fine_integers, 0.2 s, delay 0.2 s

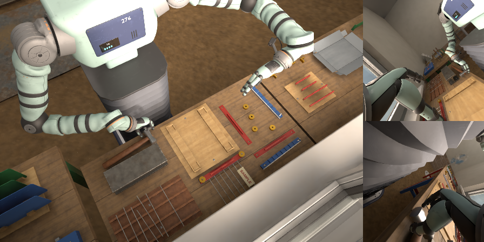R 276 -48 18, 26 2 -97, -9 100 0, 29, tips 13 11 105, 12 67 106, 5 37 60. L 437 313 293, 1 -44 -90, -16 89 -43, 81, tips 13 11 103, 18 -86 105, 3 -90 105. Base. Camera 708 -135 1001, -37 22 -90, 52 85 0
27577,-4776,1849,-1260,28787,136,2861,1260,1082,10462,1226,6742,10557,498,3664,5951,43741,31265,29335,2444,-30233,6954,8060,1267,1091,10309,1785,-8579,10530,337,-8964,10547,0,0,0

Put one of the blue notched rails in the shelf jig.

27575,-4800,4041,-1261,28788,134,2886,1228,1075,10461,1230,6730,10556,498,3676,6144,43739,31256,29338,2443,-30235,6956,8060,1261,1086,10302,1805,-8967,10403,341,-8954,10549,4,11,0
